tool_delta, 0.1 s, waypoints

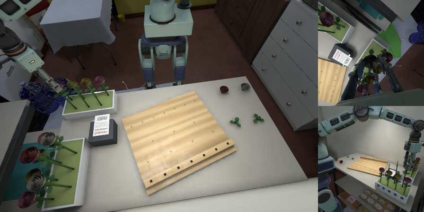R -493 481 423, -1 100 0, -85 0 53, 47. Base. Camera 1524, -4 85 53, 100 5 0

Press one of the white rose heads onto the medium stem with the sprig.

R500500511500499500495 B500500500
